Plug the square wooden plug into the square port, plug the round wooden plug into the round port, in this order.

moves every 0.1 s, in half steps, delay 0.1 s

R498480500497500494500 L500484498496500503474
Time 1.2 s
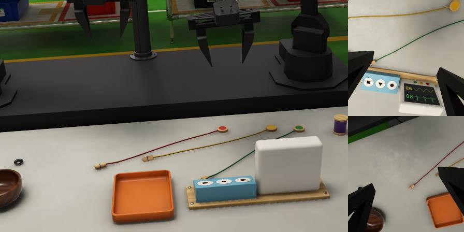C526 R456590538499600501600501507066 L522602521501600501600499506066

L497494494497488507500
L489506486498472512500
L483524472499448520500
L479542459503426528500
L475554447506410534500
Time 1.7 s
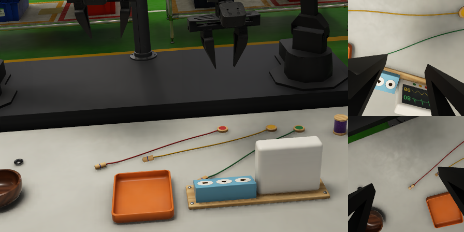C526 R456590538499600500600501507066 L520604519494600500597506523040

L472558440506400537500
L471560438509394539500
L471558438513392538500
L472558440515392540500
L474558440517394542500
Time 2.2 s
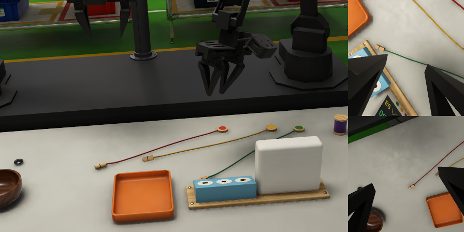C526 R456590538499600500600501507066 L514615508471596494556522580040

L476560439517394542500
L480560441519394543500
L480560442521394543500
L481560444522394545500
L479562445519400541500
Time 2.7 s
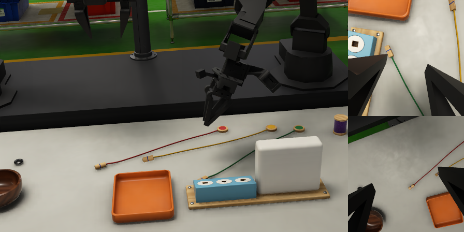C526 R456590538499600500600501507066 L509627497455587479482514597040

L481562446516408538500
L482558452509430529500
L481548459501456518500
L485532470495478509500
L489516482
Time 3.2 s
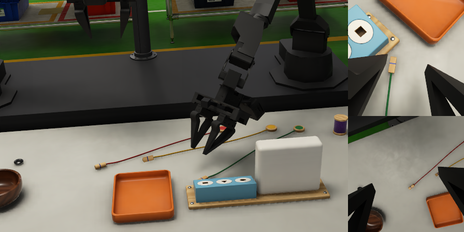C526 R456590538499600500600501507066 L506639488453580462435498576040

hold
hold
L494488491496498503485
L504488485498498502500
L515492481499496504500
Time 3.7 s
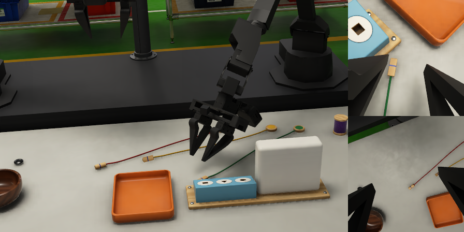C526 R456590538499600500600501507066 L506642487453579461434498575027

L523510482503494504500
L526530486503492504500
L519546493504490501500
L513552496
L510546496502492500500
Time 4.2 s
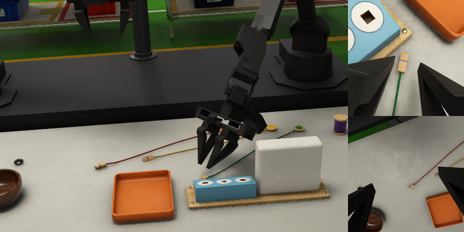C526 R456590538499600500600501507066 L509647485454579461431495572025

L508538497
L508526497
L506518497
hold
hold
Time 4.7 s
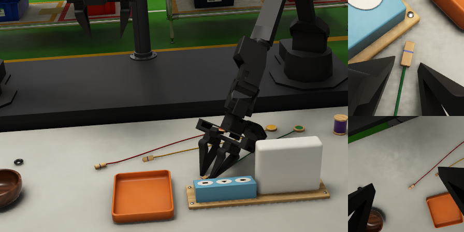C526 R456590538499600500600501507066 L510653485455580461430495571025

L504504497500498500475
hold
hold
hold
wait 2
L498462490489510496500
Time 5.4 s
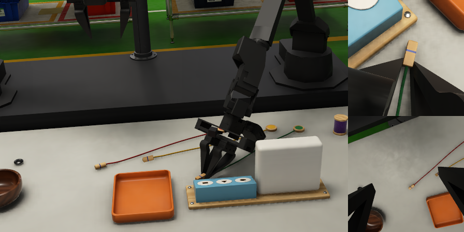C526 R456590538499600500600501507066 L509654486454580461430494571009

L491428485478522488500
L489412482465542473500
L486400478455556461500
L486394474447566450500
L489398473445572440500
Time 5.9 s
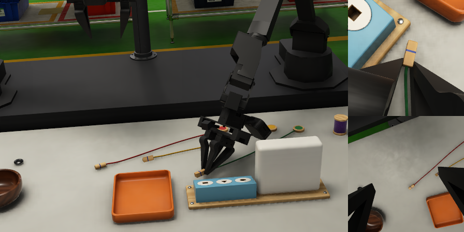C526 R456590538499600500600501507066 L510650485459582461448514584009

L489400473444572434500
L491400471444572430500
L491400471443570428500
L491406473443568424500
L492428475446566420500
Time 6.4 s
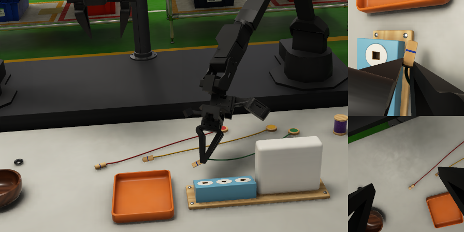C526 R456590538499600500600501507066 L510643483479585451508551586009

L492448477451562415500
L496458478453558413500
L499470480452556409500
L500476478452554407500
L498476474450552407500
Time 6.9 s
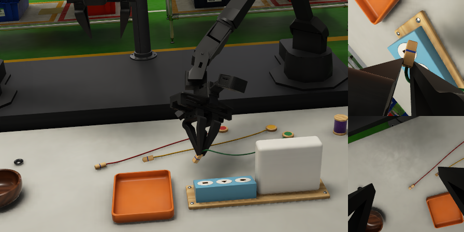C526 R456590538499600500600501507066 L511637479502572431569549553009

L500482474453548411500
L500490474456544418500
L500500476465536435500
L502508477474528452500
L499508480483516472500
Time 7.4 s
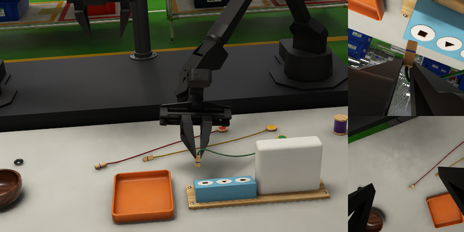C526 R456590538499600500600501507066 L511636474510545412598513518009

L497504482488508488500
L499498484491502497500
hold
L498484488
hold
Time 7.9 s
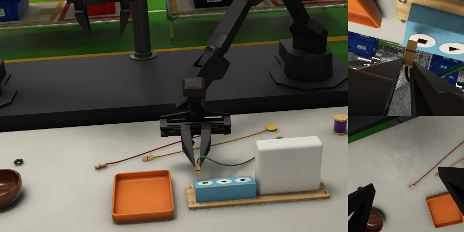C526 R456590538499600500600501507066 L511639473509540409599505512009

hold
hold
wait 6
L513482480494492501500
L525482467492488499500
L527486465490488500500
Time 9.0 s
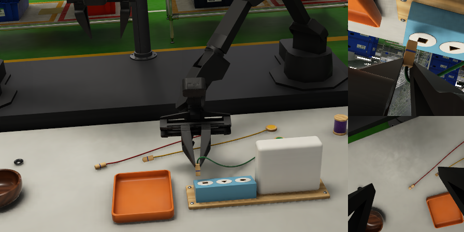C526 R456590538499600500600501507066 L511639472510540409599505513009

L520488472490490502500
hold
L500486488
hold
hold
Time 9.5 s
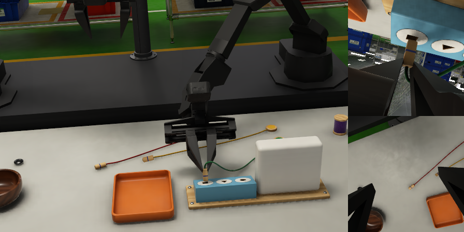C526 R456590538499600500600501507066 L515640469515537408598505518009

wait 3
L498484488
L498486486495498505500
L498488486
L498488488
hold
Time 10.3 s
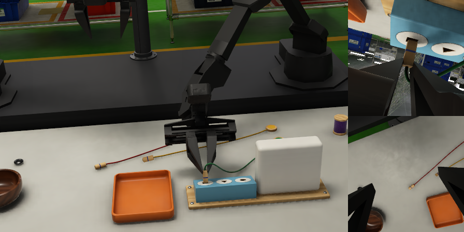C526 R456590538499600500600501507066 L515641468515537408598506518009

hold
hold
hold
L495492493498500502500
L493498497500502500500
L493504495498502500500
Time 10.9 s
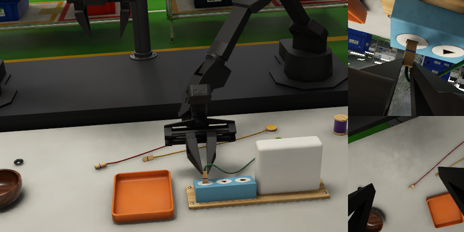C526 R456590538499600500600501507066 L515641468515537408598506518009

L493508495496502499500
L495514495496500499500
L497516494
L497514496
L497512496500500500500
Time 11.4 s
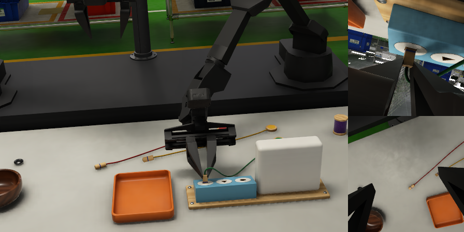C526 R456590538499600500600501507066 L515643468515536408598505518009

L498510498
hold
hold
L493478495497500505500
L490450491493500507500
L490444489491500508500
L490442489
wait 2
L494470491494502503500
L497490492498502500517
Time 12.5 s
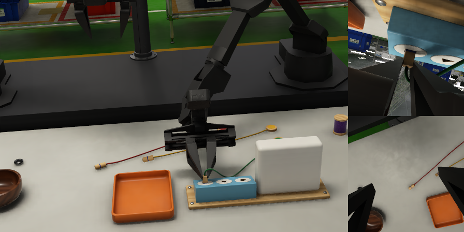C526 R456590538499600500600501507066 L515643468515535408598505518009

L497494492
L499492492
hold
L497486492
L497484492496500503500
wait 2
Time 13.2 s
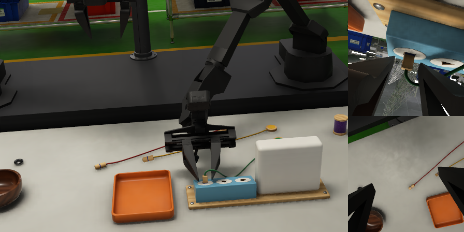C526 R456590538499600500600501507066 L515644467515536408598504518026

L495468519494498499503
L490450546492496499500
L472438574494484515500
L449420584496472539500
L424414580503462566500
L409424572512456585500
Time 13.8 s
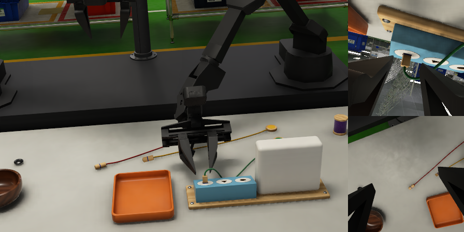C526 R456590538499600500600501507066 L513644476520537409597506524029

L398430556518456598500
L394432546521456604500
L393434536524458608500
L392438530528458607500
L391460528531458602500
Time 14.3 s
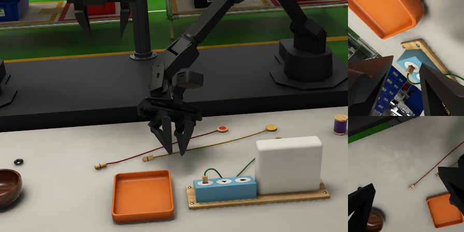C526 R456590538499600500600501507066 L498642489519562424569546556029

L393478530537456597500
L393482526538454595500
L394482522542452592500
L395486516543450590500
L397486513545450588500
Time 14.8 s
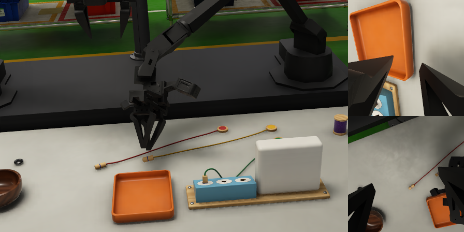C526 R456590538499600500600501507066 L479642497493584447513554583029

L398488511549448587500
L400488511550448583500
L406492506549450577500
L413494502544454568500
L427502500529466552500
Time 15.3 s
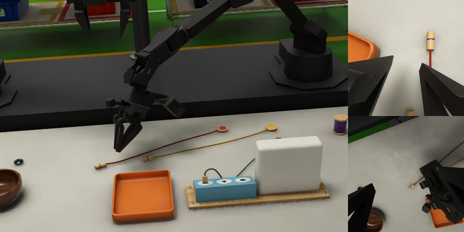C526 R456590538499600500600501507066 L461644501461586469461515591029

L443506499514478536500
L461502496
hold
hold
hold
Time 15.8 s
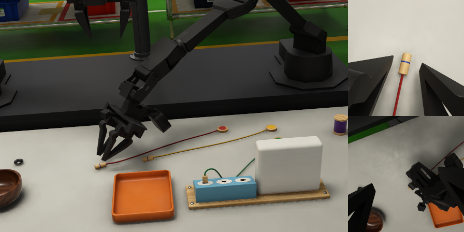C526 R456590538499600500600501507066 L452649502447580473447493584029

L495494497499502504500
L506510497498502502500
L510520498498502500500
L512526498
L508518497
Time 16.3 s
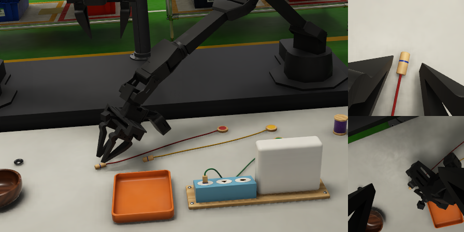C526 R456590538499600500600501507066 L452651503446580474448493585029

L504510497
L501502496
hold
hold
L499498496498500500471
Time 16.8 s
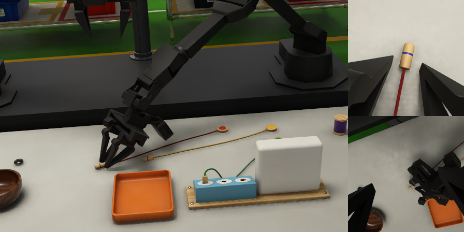C526 R456590538499600500600501507066 L453654503447580474448493585029

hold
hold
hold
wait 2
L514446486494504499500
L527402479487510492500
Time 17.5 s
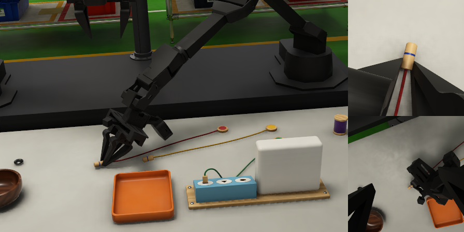C526 R456590538499600500600501507066 L452654503447580474448493585010

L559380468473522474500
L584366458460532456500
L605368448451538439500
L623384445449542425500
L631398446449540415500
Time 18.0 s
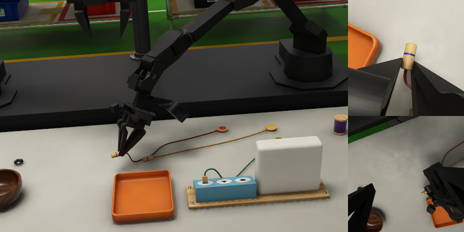C526 R456590538499600500600501507066 L466645498466588468466520592011

L633410449450538409500
L638434451456536404500
L640458454463534399500
L640462452466530396500
L641460448468526396500
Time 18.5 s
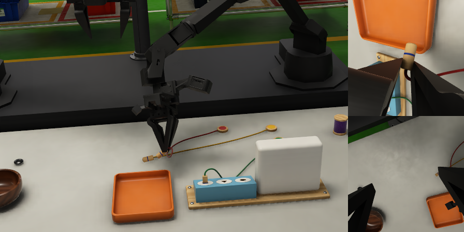C526 R456590538499600500600501507066 L494640489514584448516550585010

L639464444472524393500
L637474445476522391500
L633484447480518394500
L626492453486514403500
L607502458492510428500
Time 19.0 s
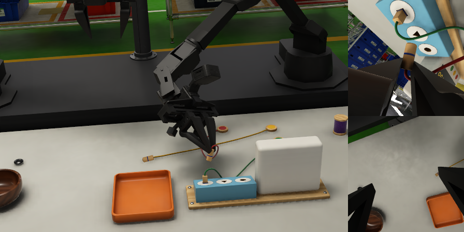C526 R456590538499600500600501507066 L519636479553549431561535571010

L585510461497504456500
L556512470
L533512480499502492500
hold
hold
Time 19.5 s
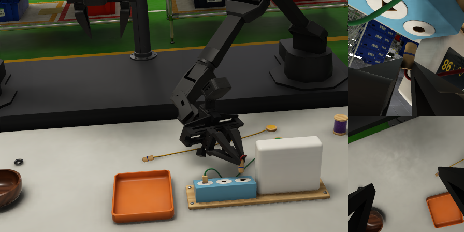C526 R456590538499600500600501507066 L533639474561534428570519569010

hold
hold
hold
hold
hold
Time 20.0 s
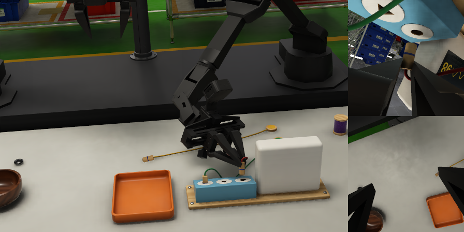C526 R456590538499600500600501507066 L533640473561534428570519568010

L501496496
L501502496498502498500
L501508494
L503512493497502496500
L503512493497502496500
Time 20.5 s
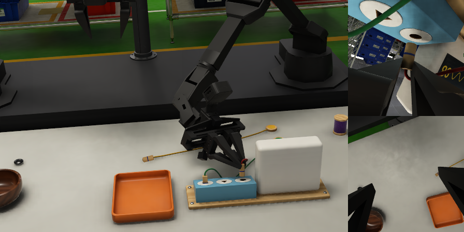C526 R456590538499600500600501507066 L533641473561533428571519568010

hold
hold
hold
hold
L499500494500502500500
L497506492
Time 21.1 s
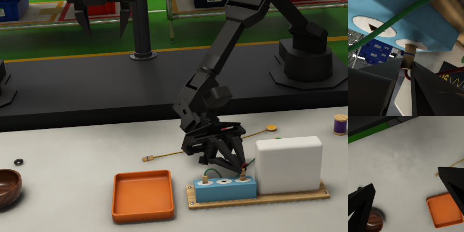C526 R456590538499600500600501507066 L533643473561532427572518567010

L499512492502502502500
L499514492
L499516494
L499514496502500500500
hold
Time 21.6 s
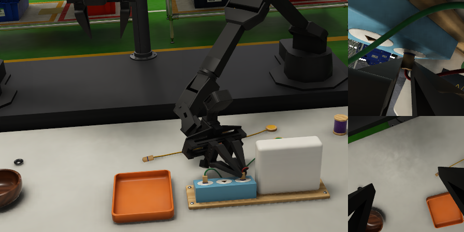C526 R456590538499600500600501507066 L533645472560532427572517567010

hold
L495478495497500505500
L490452491491500508500
L490446489
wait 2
L493470493492500503500
L495490495496500501515
L497492494
L497490494
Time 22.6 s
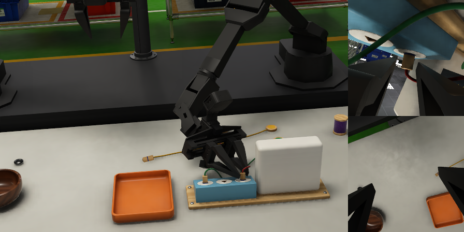C526 R456590538499600500600501507066 L533645472560532427572517567025

hold
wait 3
L486462511493500505500
L477442532491500506500
L482424562
L493402580491500506540
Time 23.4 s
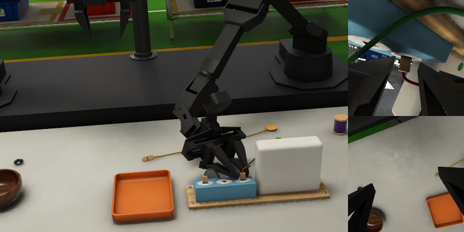C526 R456590538499600500600501507066 L533646474561532427572516567025

L520390582489500508540
L545390576491500508529
L565396564
L575402550
L569416537
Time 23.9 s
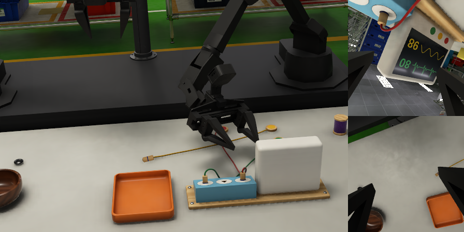C526 R456590538499600500600501507066 L538635489561532427572517567066

L557430525
L537446514
hold
hold
L502466498493500505500
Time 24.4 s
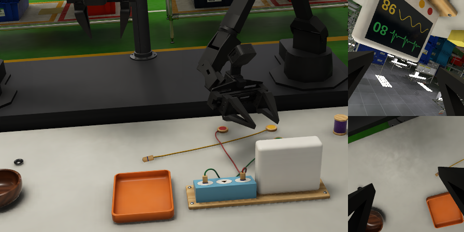C526 R456590538499600500600501507066 L548628495561532427572517567066

hold
hold
hold
hold
hold
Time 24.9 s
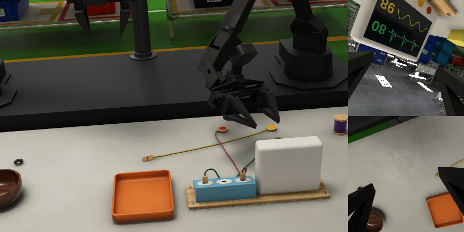C526 R456590538499600500600501507066 L548628495561532427572517567066

hold
hold
hold
hold
hold
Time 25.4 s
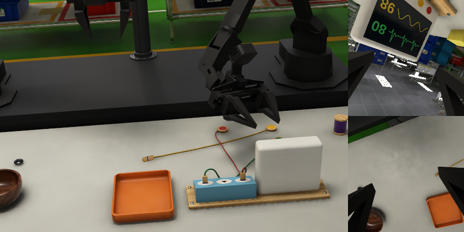C526 R456590538499600500600501507066 L548628495561532427572517567066

done
